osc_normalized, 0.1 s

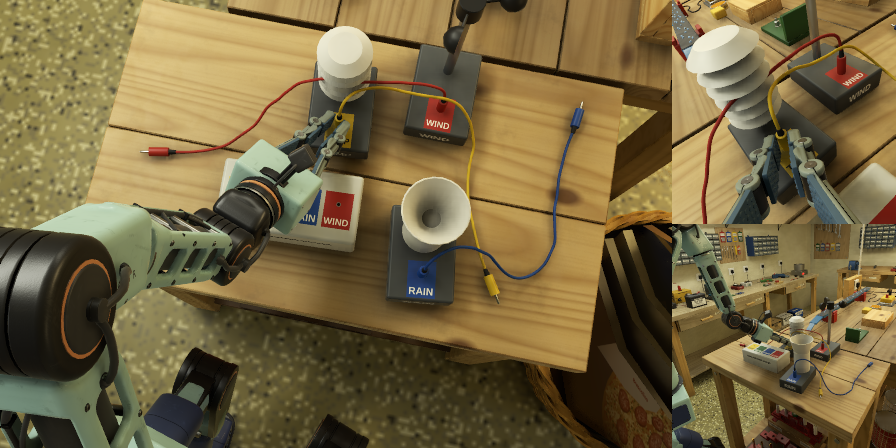R 551 77 65, 81 -9 -58, -13 -99 -3, 12. Base. Camera 255 -83 1025, 19 10 -98, 46 -89 0

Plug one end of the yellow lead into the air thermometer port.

[0.001, 0.000, -0.008, 0.000, 0.000, 0.000, 1.00, 0.000, 0.000, 0.000]
